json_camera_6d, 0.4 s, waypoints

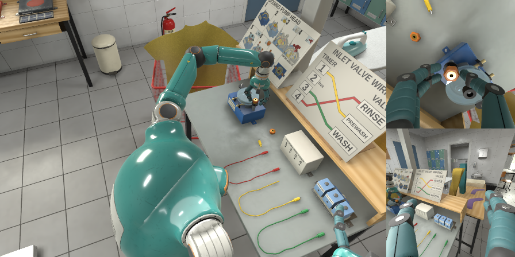R 410 234 614, 67 -52 53, 75 47 -47, 126, tips 0 -75 146, 12 74 147, -12 74 147. L 308 -140 1312, 1 65 76, -94 -26 23, 34, tips 0 26 145, 12 -25 146, -12 -25 147. Base. Camera 1050, -1 -65 -76
{"right": {"position": [0.410, 0.234, 0.614], "rotation": [0.006, -0.707, -0.707, 0.747, 0.473, -0.467], "gripper": 0.126, "thumb": [0.000, -0.075, 0.146], "index": [0.012, 0.074, 0.147], "middle": [-0.012, 0.074, 0.147]}, "left": {"position": [0.308, -0.140, 1.312], "rotation": [-0.341, 0.716, -0.609, -0.940, -0.255, 0.227], "gripper": 0.034, "thumb": [0.000, 0.026, 0.145], "index": [0.012, -0.025, 0.146], "middle": [-0.012, -0.025, 0.147]}, "base": [0.000, 0.000, 0.000]}

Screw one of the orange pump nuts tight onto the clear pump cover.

{"right": {"position": [0.410, 0.234, 0.614], "rotation": [0.006, -0.707, -0.707, 0.747, 0.474, -0.467], "gripper": 0.126, "thumb": [0.000, -0.075, 0.146], "index": [0.012, 0.074, 0.147], "middle": [-0.012, 0.074, 0.147]}, "left": {"position": [0.305, -0.141, 1.310], "rotation": [-0.371, 0.706, -0.603, -0.929, -0.282, 0.241], "gripper": 0.019, "thumb": [0.000, 0.020, 0.145], "index": [0.012, -0.020, 0.147], "middle": [-0.012, -0.020, 0.147]}, "base": [0.000, 0.000, 0.000]}
